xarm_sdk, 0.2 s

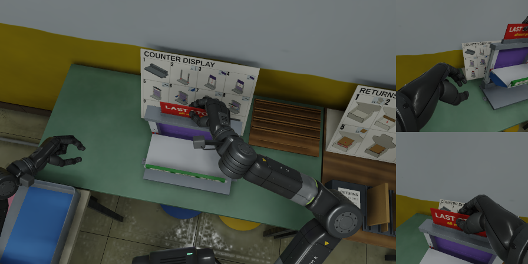R 603 -42 367, 39 57 -73, 92 -23 31, 1, tips 18 41 123, 23 59 127, 4 56 127, -12 64 122, -28 66 109. L 526 317 235, 10 -65 -75, -96 14 -24, 19, tips 15 -30 124, 24 -63 125, 6 -64 125, -10 -40 66, -21 -39 59. Base. Camera 224 -32 1163, 37 -2 -93, -2 -100 2
right.set_servo_cartesian([602.9, -41.8, 366.7, 156.8, -37.7, 90.6])
right.set_gripper_position(9)
right.move_thumb(18.1, 41.2, 123.0)
right.move_index(23.4, 58.8, 127.1)
right.move_middle(3.9, 55.8, 126.6)
right.move_ring(-12.2, 63.8, 121.7)
right.move_little(-27.9, 65.6, 109.2)
left.set_servo_cartesian([526.2, 317.1, 234.6, -162.1, -37.9, -109.5])
left.set_gripper_position(169)
left.move_thumb(14.8, -29.7, 124.5)
left.move_index(24.1, -63.5, 125.4)
left.move_middle(6.2, -64.1, 125.2)
left.move_ring(-9.9, -40.3, 66.0)
left.move_little(-21.0, -38.9, 59.4)
base.move(0.0, 0.0, 0.0)

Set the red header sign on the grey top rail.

right.set_servo_cartesian([603.0, -41.5, 366.5, 156.8, -37.7, 90.6])
right.set_gripper_position(45)
right.move_thumb(18.1, 38.7, 123.0)
right.move_index(23.4, 61.3, 127.1)
right.move_middle(3.9, 57.8, 126.6)
right.move_ring(-12.2, 67.3, 121.7)
right.move_little(-27.9, 69.2, 109.2)
left.set_servo_cartesian([526.4, 317.1, 234.6, -162.1, -37.8, -109.5])
left.set_gripper_position(168)
left.move_thumb(14.8, -29.2, 124.0)
left.move_index(24.1, -63.4, 125.4)
left.move_middle(6.2, -64.1, 125.3)
left.move_ring(-10.0, -40.4, 65.7)
left.move_little(-20.6, -38.9, 59.5)
base.move(0.0, 0.1, 0.0)
